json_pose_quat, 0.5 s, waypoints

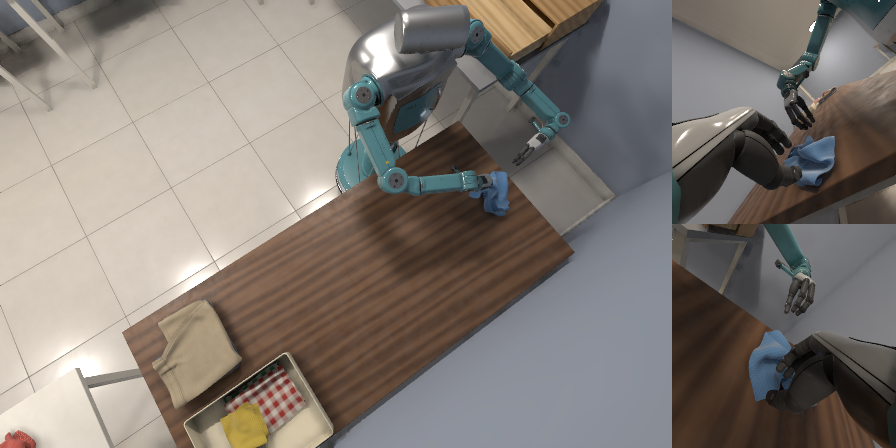R 504 74 72, 2 7 -100, 27 96 8, 30, tips 15 24 124, 21 69 126, 4 70 125. L 510 295 82, 13 -66 -74, -14 73 -67, 30, tips 15 -24 124, 21 -70 126, 4 -70 125. Base. Camera 650 -747 1487, -24 17 -96, 57 82 0
{"right": {"position": [0.504, 0.074, 0.072], "rotation": [0.007, 0.135, 0.990, 0.038], "gripper": 0.030, "thumb": [0.015, 0.024, 0.124], "index": [0.021, 0.069, 0.126], "middle": [0.004, 0.070, 0.125]}, "left": {"position": [0.510, 0.295, 0.082], "rotation": [0.035, -0.091, 0.929, -0.357], "gripper": 0.030, "thumb": [0.015, -0.024, 0.124], "index": [0.021, -0.070, 0.126], "middle": [0.004, -0.070, 0.125]}, "base": [0.000, 0.000, 0.000]}

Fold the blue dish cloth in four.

{"right": {"position": [0.510, 0.089, 0.026], "rotation": [0.002, 0.095, 0.995, 0.008], "index": [0.021, 0.068, 0.126]}, "left": {"index": [0.021, -0.069, 0.125], "middle": [0.004, -0.070, 0.126]}}
